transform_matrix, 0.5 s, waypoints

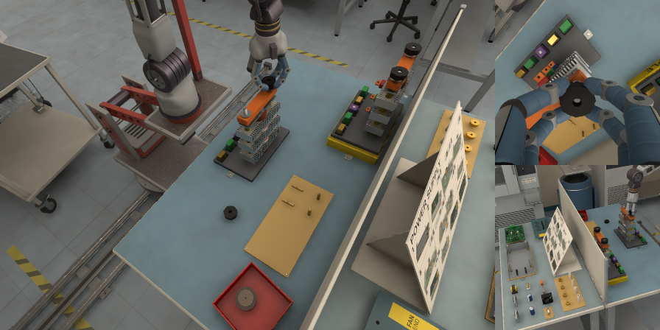R 715 31 258, 0 0 -100, 65 76 0, 14, tips 19 -16 146, 18 15 145, -18 15 145, -18 -15 145. Camera 1057 -511 766, -37 44 -82, 83 56 -8
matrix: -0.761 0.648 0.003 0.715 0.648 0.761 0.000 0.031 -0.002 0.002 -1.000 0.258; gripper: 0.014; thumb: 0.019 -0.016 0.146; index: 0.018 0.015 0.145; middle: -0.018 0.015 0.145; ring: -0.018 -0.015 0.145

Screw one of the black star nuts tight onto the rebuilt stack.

matrix: 0.358 0.934 0.007 0.715 0.934 -0.358 0.002 0.031 0.004 0.006 -1.000 0.259; gripper: 0.000; thumb: 0.018 0.002 0.138; index: 0.018 -0.008 0.134; middle: -0.018 -0.009 0.134; ring: -0.018 0.009 0.134
